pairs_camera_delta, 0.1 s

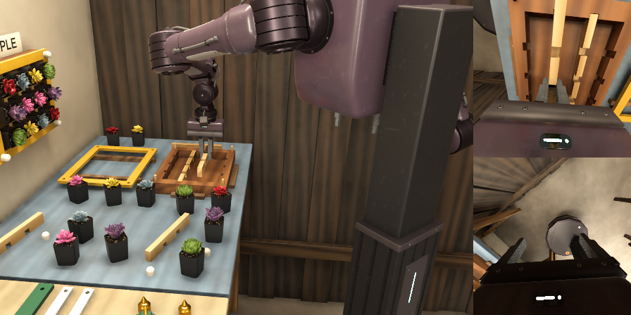R 381 -102 1366, -2 92 40, 84 23 -50, 110. L -98 -5 1371, -2 92 39, -100 -5 8, 13. Base. Camera 1411, 2 -92 -40

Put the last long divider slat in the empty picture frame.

R: position x=+0 y=+0 z=+0 rotation rx=+0.0 ry=+0.0 rz=-0.1 | L: position x=+1 y=+3 z=+3 rotation rx=+0.6 ry=+0.0 rz=+0.0 grip=-13 | base forward=+0 left=+0 turn_left=+0.0
